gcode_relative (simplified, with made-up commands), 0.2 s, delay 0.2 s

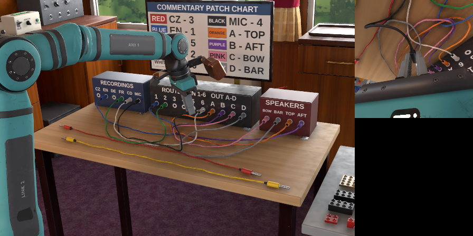R 718 23 119, 21 -10 -97, 39 92 -1, 13. Camera -293 -977 648, 64 68 -36, 71 -70 -5

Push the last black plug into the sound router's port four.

G91 G1 X22.9 Y39.6 Z-15.5 A0.0 B0.2 C8.4 S0.0
